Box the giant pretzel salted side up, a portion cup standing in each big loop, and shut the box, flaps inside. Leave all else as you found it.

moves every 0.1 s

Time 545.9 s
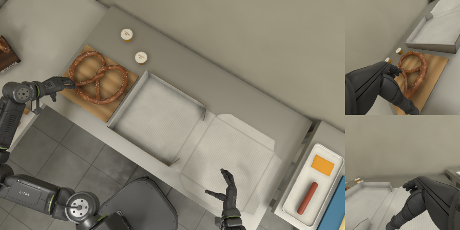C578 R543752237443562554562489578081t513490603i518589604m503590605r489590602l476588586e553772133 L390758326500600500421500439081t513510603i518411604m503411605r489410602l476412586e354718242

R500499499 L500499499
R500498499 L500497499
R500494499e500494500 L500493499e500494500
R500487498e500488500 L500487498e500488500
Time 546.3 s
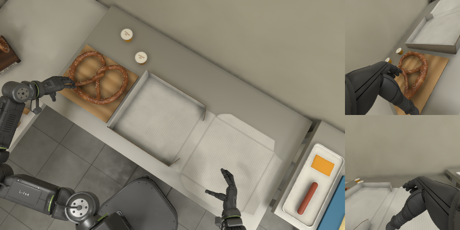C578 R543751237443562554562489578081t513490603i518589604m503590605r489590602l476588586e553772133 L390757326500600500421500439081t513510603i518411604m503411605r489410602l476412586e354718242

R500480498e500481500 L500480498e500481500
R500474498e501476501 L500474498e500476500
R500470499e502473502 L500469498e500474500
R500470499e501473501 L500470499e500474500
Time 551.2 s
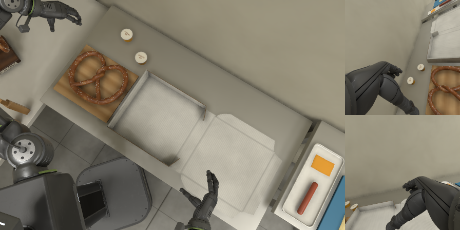C578 R520706239465562570585489552081t513490603i518589604m503590605r489590602l476588586e494726138 L406711375500600500405500470081t513510603i518411604m503411605r489410602l476412586e344672308

hold
hold
R497499499502500503500
R494499500504501508500e498501497
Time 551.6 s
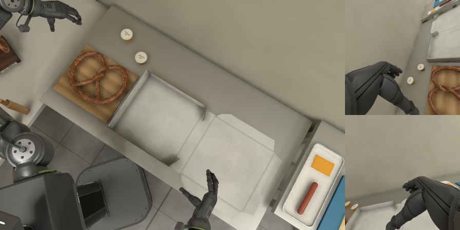C578 R520706240465561571585489552081t513490603i518589604m503590605r489590602l476588586e494726138 L406711376500600500405500470081t513510603i518411604m503411605r489410602l476412586e344672308

R489498502508502516500e497502495
R484497504512502525500e495503493
R479496505515503535500e492504491
R476494504518504544500e490505488
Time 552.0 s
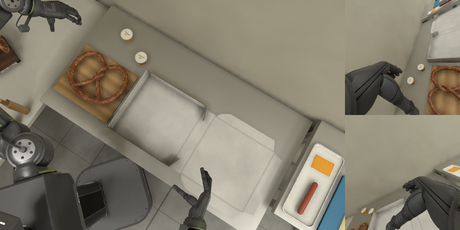C578 R513704242451537579587510549081t513490603i518589604m503590605r489590602l476588586e492727136 L406711376500600500405500470081t513510603i518411604m503411605r489410602l476412586e344672308

R476492503519504554500e488505486
R477491500521504564500e486506484
R481490497521505573500e485505482
R487491493521505581500e483505481
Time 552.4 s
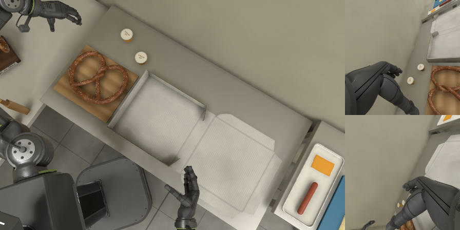C578 R506699242451477584563557553081t513490603i518589604m503590605r489590602l476588586e488728130 L406711375500600500405500470081t513510603i518411604m503411605r489410602l476412586e344672308

R494495490520504589500e482504480
R502501487520503596500e481504479
R509510484519503601500e481503479
R513520481520503604500e480502478
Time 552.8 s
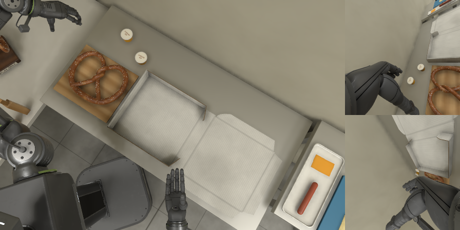C578 R508698239502434575497575566081t513490603i518589604m503590605r489590602l476588586e481730123 L406711375500600500405500470081t513510603i518411604m503411605r489410602l476412586e344672308

R516531479520503605500e480500478
R515542477521504605500
R512550476522506603500e480497480
R507556475523508599500e481497481
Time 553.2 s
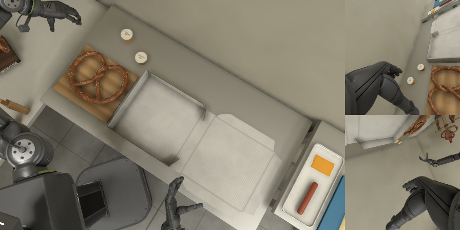C578 R516711231575468559441509580081t513490603i518589604m503590605r489590602l476588586e475729116 L406711375500600500405500470081t513510603i518411604m503411605r489410602l476412586e344672308

R502559475523511593500e482496482
R497559474523514586500e485495483
R492557474522516578500e487494485
R489553475519518569500e488494486
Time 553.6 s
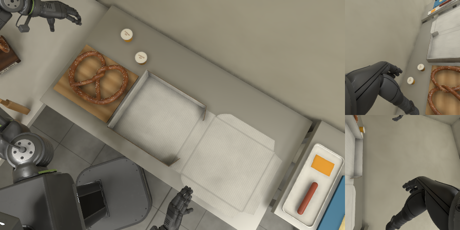C578 R516734223578540548482440578081t513490603i518589604m503590605r489590602l476588586e469728110 L406711375500600500405500470081t513510603i518411604m503411605r489410602l476412586e344672308

R487547476516518560500e490493488
R487539479514517550500e492494490
R487531482511515539500e494495492
R490523486508512528500e495496495
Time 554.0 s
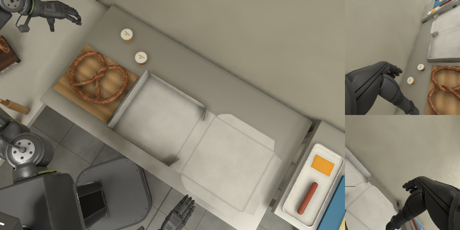C578 R510750215548575546542434562081t513490603i518589604m503590605r489590602l476588586e466726107 L406711375500600500405500470081t513510603i518411604m503411605r489410602l476412586e344672308

R493514491504508518500
hold
R499503497501502504500
hold
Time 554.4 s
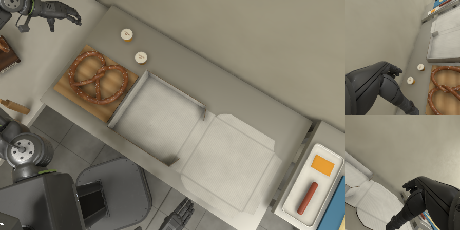C578 R508753213542579545553438558081t513490603i518589604m503590605r489590602l476588586e465725106 L406711375500600500405500470081t513510603i518411604m503411605r489410602l476412586e344672308

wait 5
R500499498
hold
hold
hold
hold
L501498499501501500500
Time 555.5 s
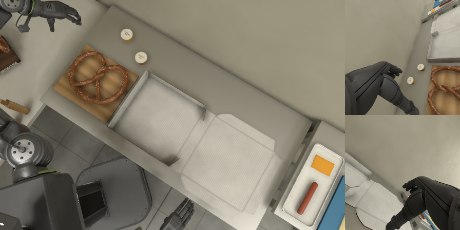C578 R509753213542579546553438558081t513490603i518589604m503590605r489590602l476588586e465725106 L406711375500600500405500470081t513510603i518411604m503411605r489410602l476412586e344672308

L504497500502503502500
L509494501504506504500
L515492503505510507500e512488512
L522490504507514509500e517484516
